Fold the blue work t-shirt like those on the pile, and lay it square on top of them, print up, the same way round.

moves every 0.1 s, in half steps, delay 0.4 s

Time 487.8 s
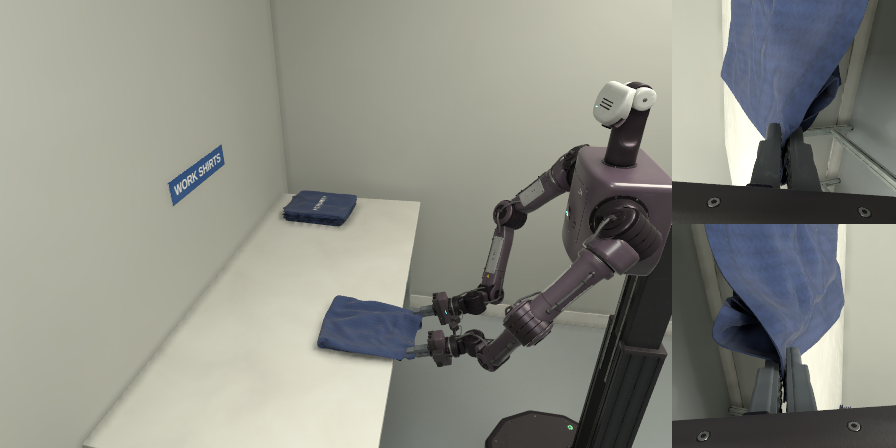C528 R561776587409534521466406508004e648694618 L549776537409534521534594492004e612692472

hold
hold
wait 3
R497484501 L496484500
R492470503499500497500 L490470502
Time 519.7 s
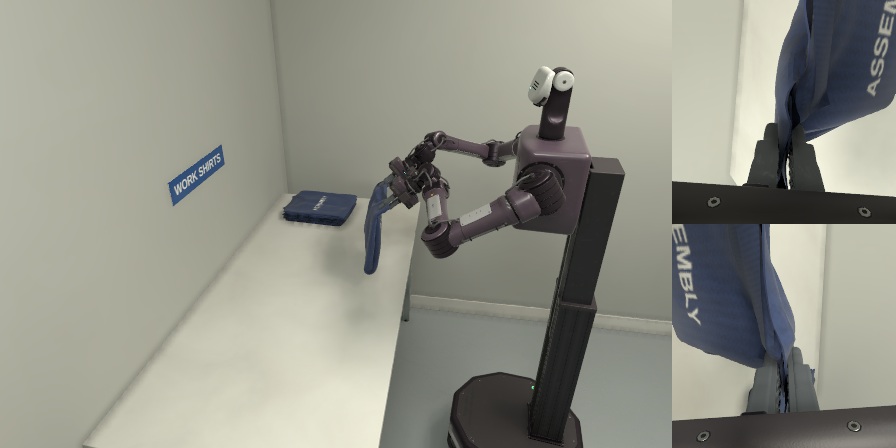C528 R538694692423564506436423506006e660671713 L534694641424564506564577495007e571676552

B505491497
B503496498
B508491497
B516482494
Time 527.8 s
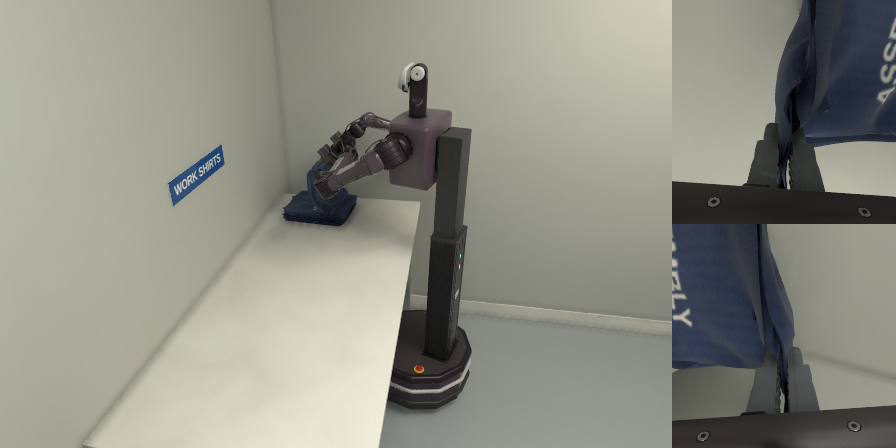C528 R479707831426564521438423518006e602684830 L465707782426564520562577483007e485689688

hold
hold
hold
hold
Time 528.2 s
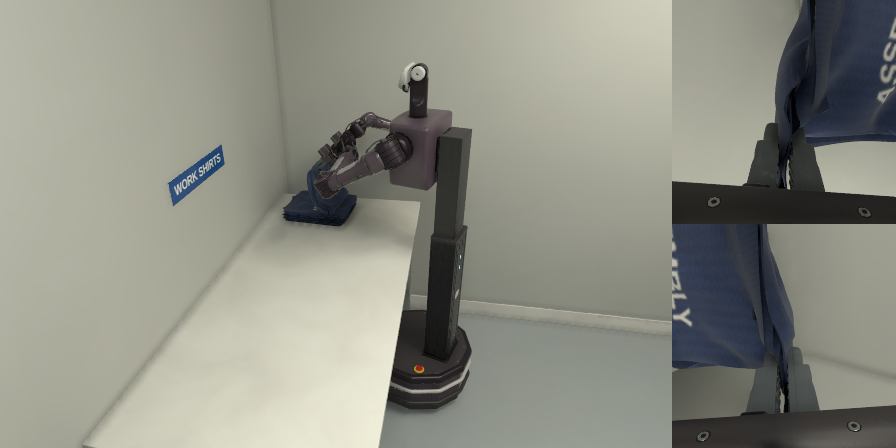C528 R479707831426564521438423518006e602684830 L465707782426564521562577483007e485689688

R502496496
R502486496e496490500 L502488496e504492502
R502470496e496474500 L502470496e504476502
R502454496e494462499 L502454496e503464503
R502448496e491458500 L502448496e503460503
R502448496e491458500 L502448496e503460503
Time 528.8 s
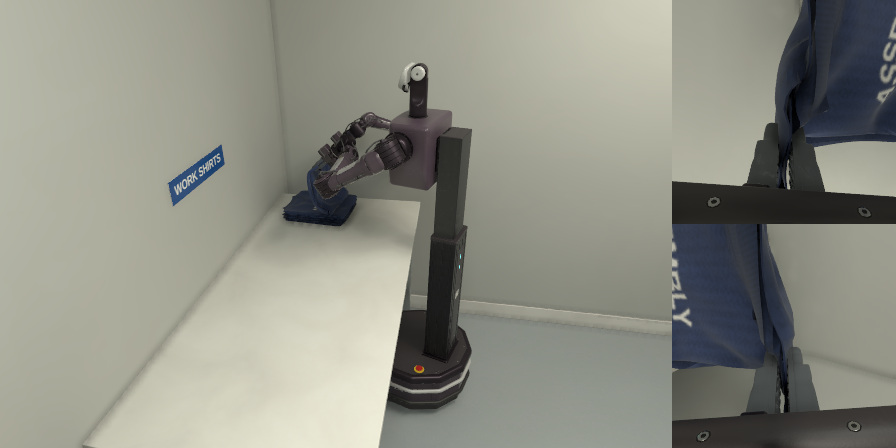C528 R479707831426564521438423518006e602684830 L465707782426564521562577483007e485689688

R501454498e494460499 L502454496e504464502
R501464498e498462499 L502466496e504466500
R502480496e501474498 L502482496e506476501
R502494496
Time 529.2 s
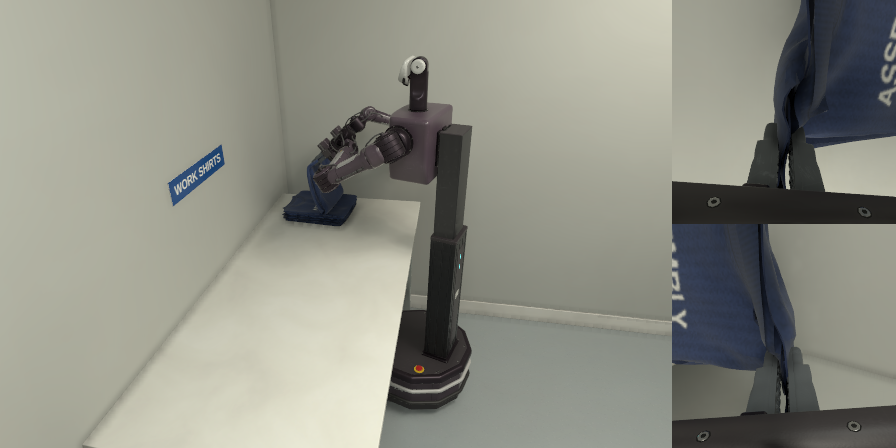C528 R479698831426564521438423518006e602676830 L465698782426564521562577483007e485681689

hold
hold
hold
hold
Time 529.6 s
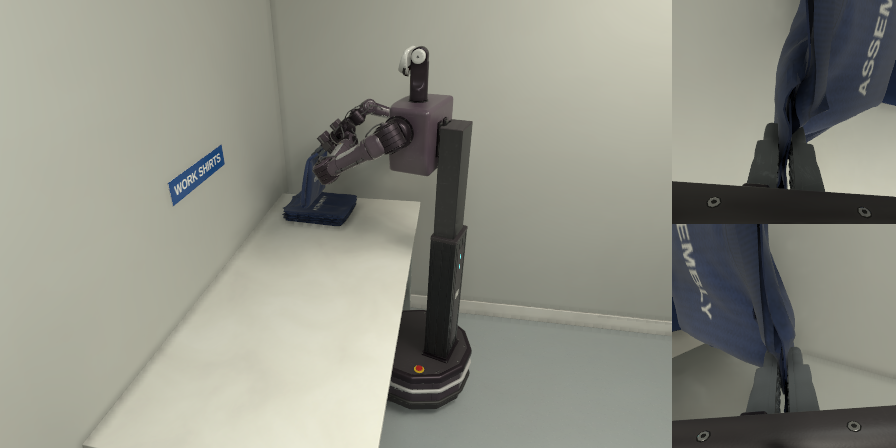C528 R479691831426564521438423518006e602668830 L465691782426564521562577483007e485673688

hold
B499500500
B492498500
B479495500
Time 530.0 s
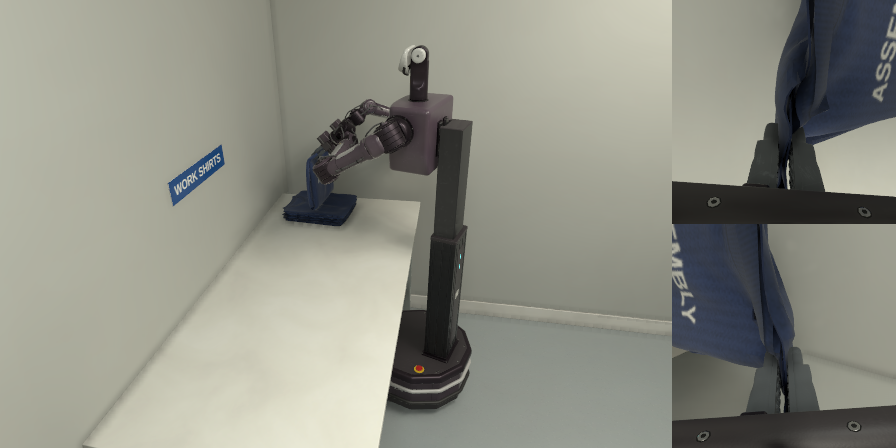C528 R479691831426564521438423518006e602668830 L465691782426564520562577483007e485673688

L507494494 B464491501
B453488501
B446486501
B443486500
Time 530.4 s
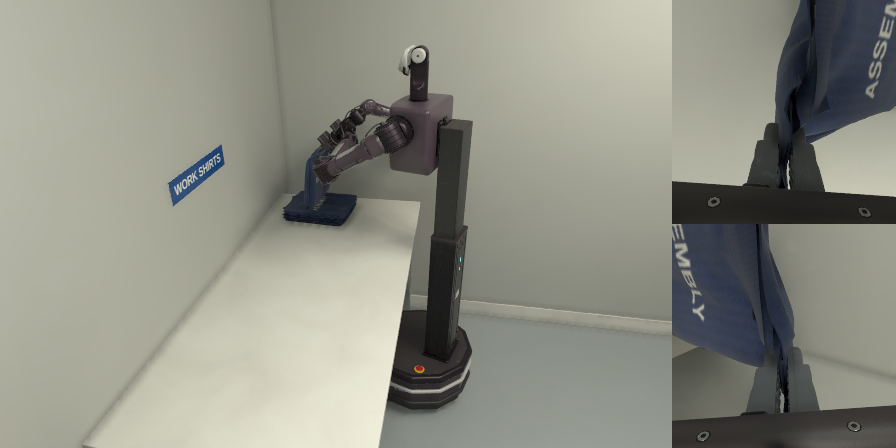C528 R480691831426564521438423518006e604668829 L466692782426564520562576483007e486673688

B444486500
B449487501
B457489501
B468492501
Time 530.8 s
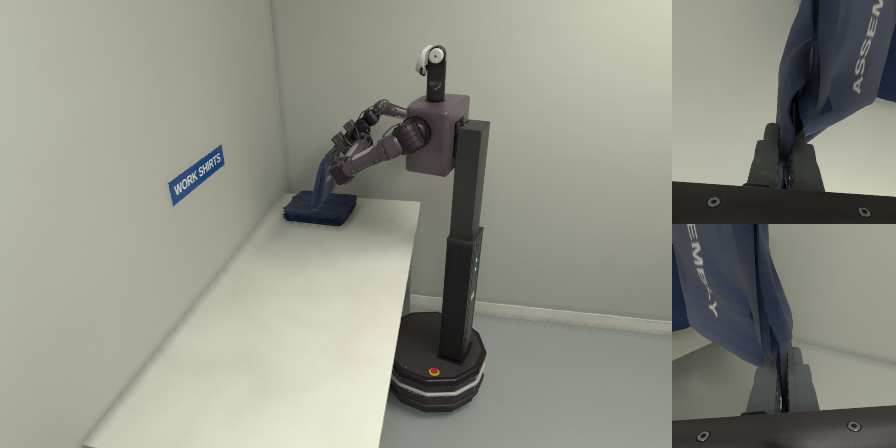C528 R500691825426564521438423517006e623668824 L486691776426564520562577483007e505673682

B482496500
hold
hold
hold
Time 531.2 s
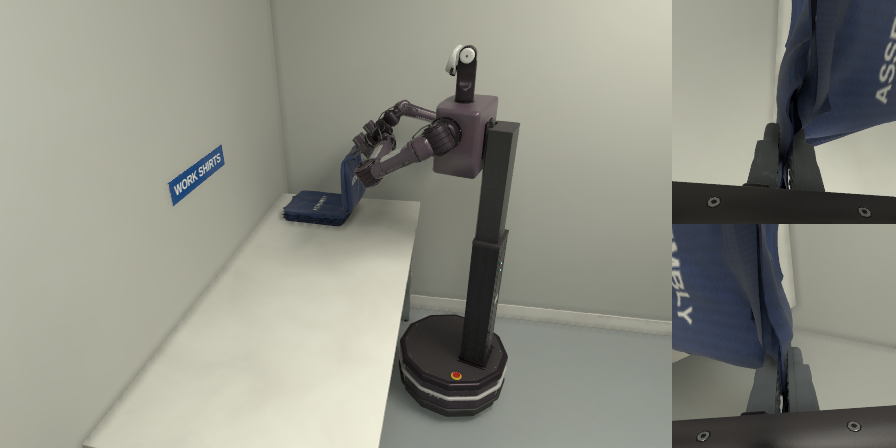C528 R522691818426564521438423517006e644668817 L508691769426564520562577483007e528674676

hold
hold
hold
hold
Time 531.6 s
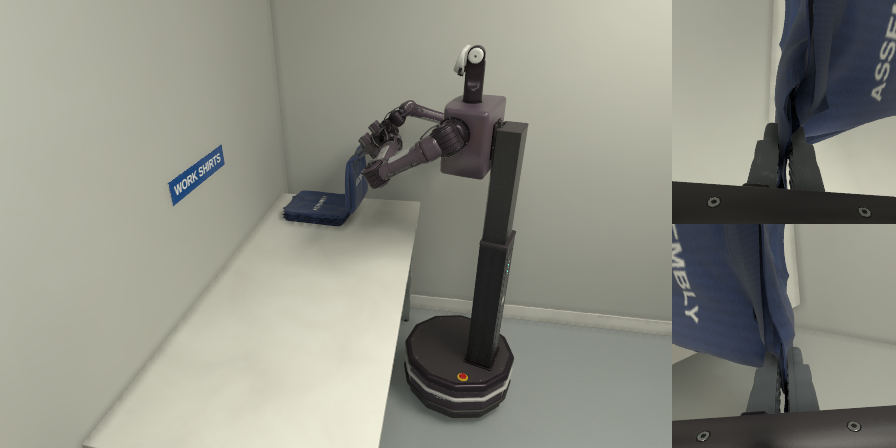C528 R526691817426564521438423517006e648669816 L512691768426564520562577483007e533674674

hold
hold
hold
hold
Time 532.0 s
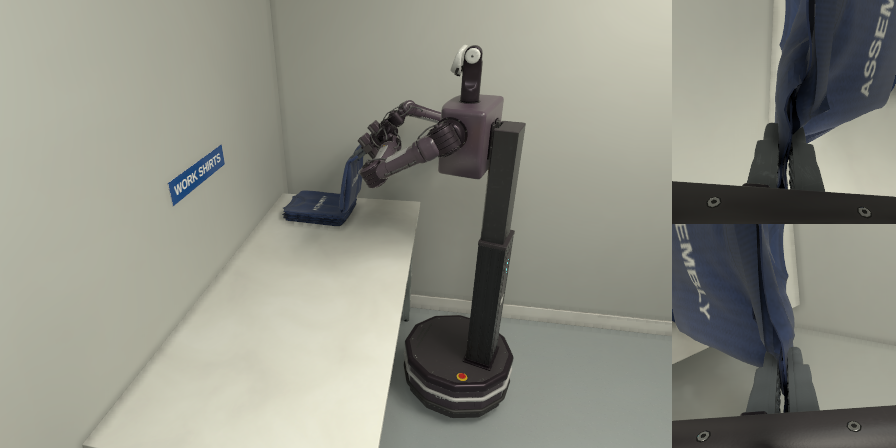C528 R526691817426564521438423517006e649668816 L512691768426564520562577483007e532673674

hold
hold
hold
hold
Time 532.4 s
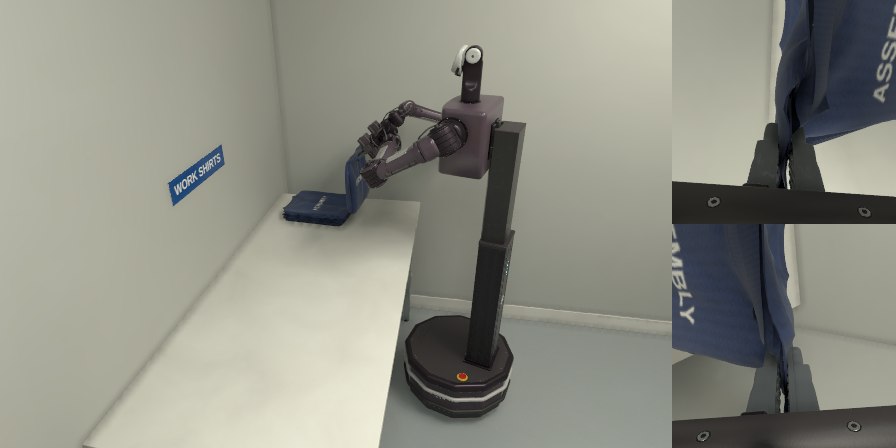C528 R526691817426564520438423517006e649668816 L512691768426564520562577483007e532673674

hold
hold
hold
hold
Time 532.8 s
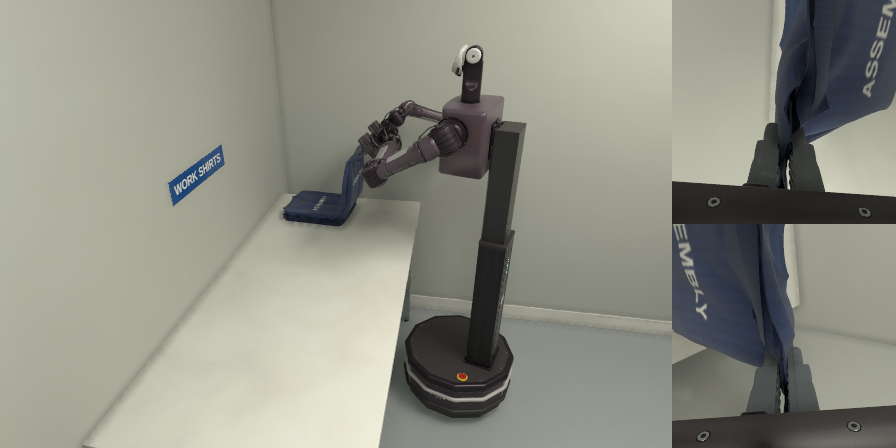C528 R526691817426564521438423517006e649668816 L512691768426564520562577483007e532673674

hold
R502502496 L502502496
R502514496e496516500 L502512496e504520502
R502528496e496532500 L502528496e503536503
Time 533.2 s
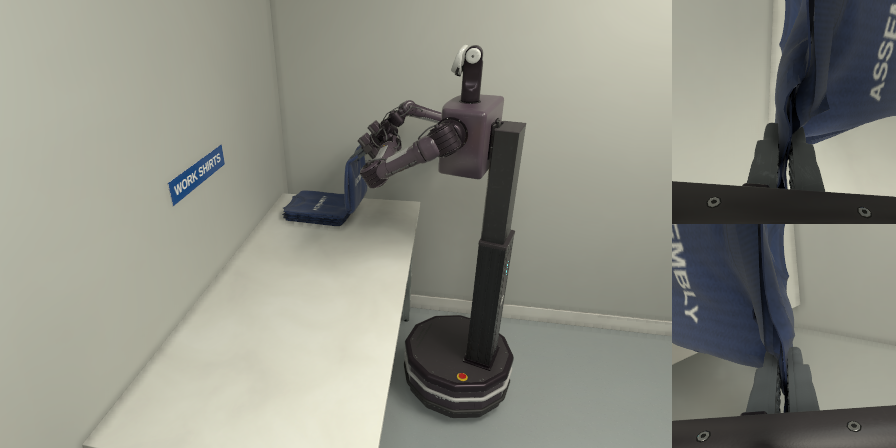C528 R526691817426564520438423517006e649668816 L512691768426564520562577483007e532673674

R501538498e496544498 L502540496e504546502
R501546498e499546497 L501548498e504548500
R502548496e499544497 L500548496e504546500
R502542496e498540499 L502540496e504544502
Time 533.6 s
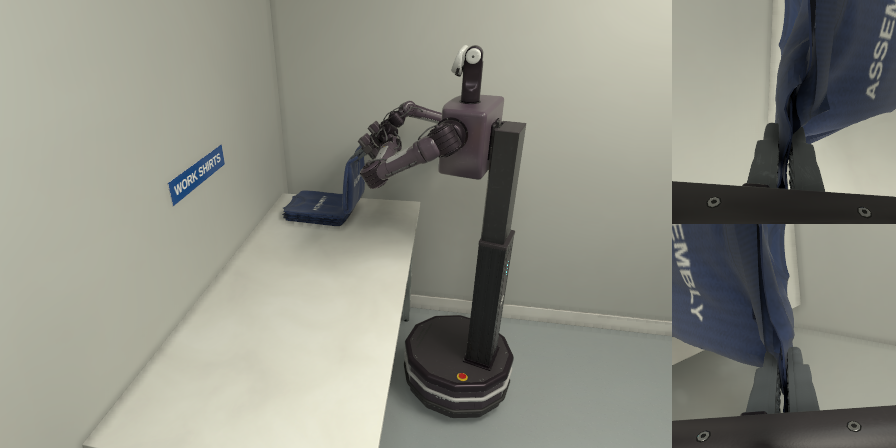C528 R526693817426564521438423517006e649669816 L512693768426564520562577483007e532675674

R502532496e496538500 L502532496e503542503
R502534496e494540499 L502536496e503544503
R501534498e494542499 L502536496e503544503
R501536498e494542499 L502538496e504544502
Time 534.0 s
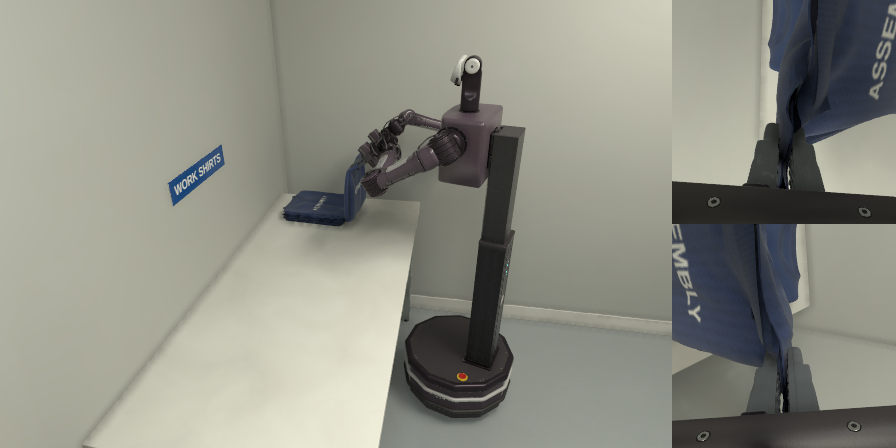C528 R526703817426564520438423517006e650679816 L512703768426564520562577483007e533684674

R501534498e496540500 L502534496e504542502
R502536496e496540500 L502536496e504544502
R502534496e494540499 L502534496e503544503
R502526496e491538500 L502526496e502540505
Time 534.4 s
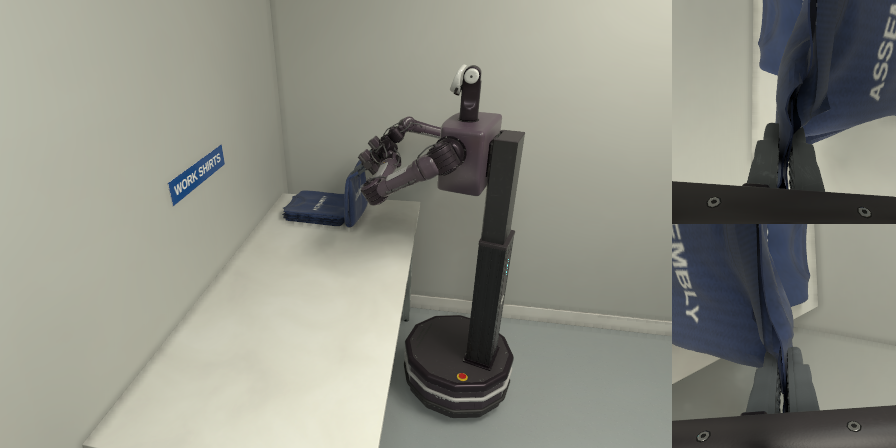C528 R526712817426564521438423517006e650688816 L512712768426564520562577483007e533693674

Re491522500
hold
L502498496
hold
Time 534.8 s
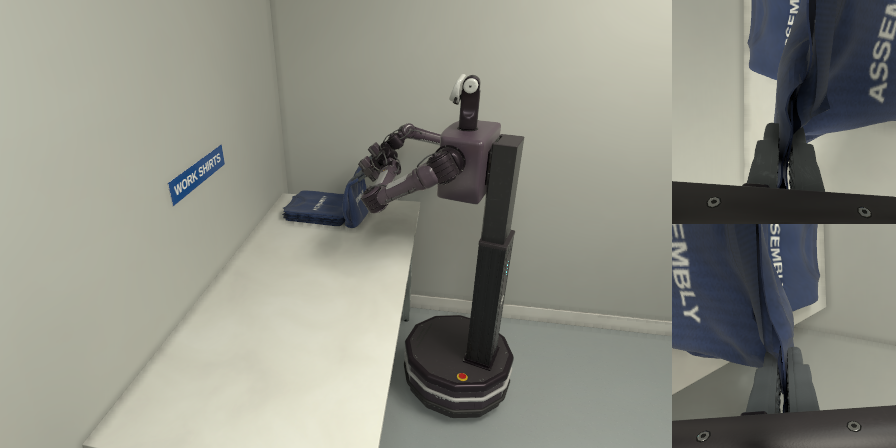C528 R526720817426564521438423517006e649696816 L512720768426564520562577483007e532701674

hold
hold
hold
B501500500
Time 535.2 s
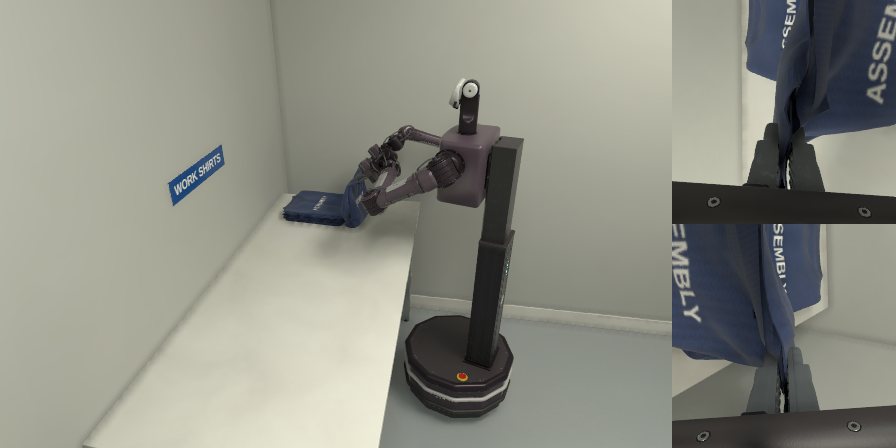C528 R526721817426564521438423517006e649699816 L512721768426564520562577483007e532704674

B506501500
B514503500
B524506500
B532507500
B538508500
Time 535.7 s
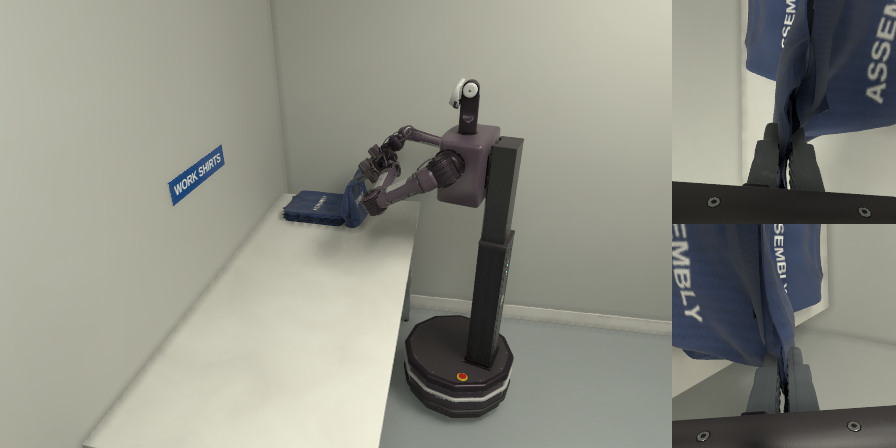C528 R526721817426564521438423517006e649699816 L512722768426564520562577483007e532704674

B542509500
B544510500
B545510500
B543510500
